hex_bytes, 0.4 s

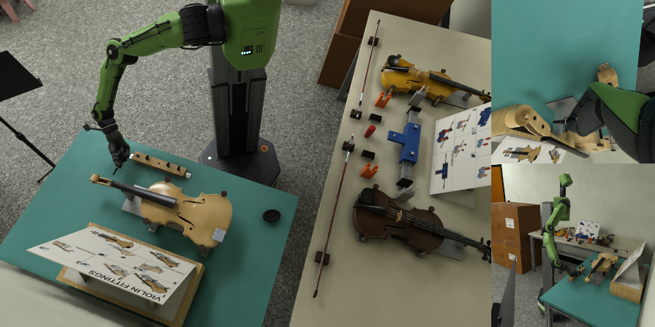R -483 1182 587, 24 -5 -97, 34 94 4, 0, tips 15 38 124, 16 55 126, 6 45 63, -10 42 56. Base. Camera 1289, 3 89 45, 100 -3 0

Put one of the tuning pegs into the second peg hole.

8887CE89A7BF79D654FF2800800800800800800800800800800800800800800800
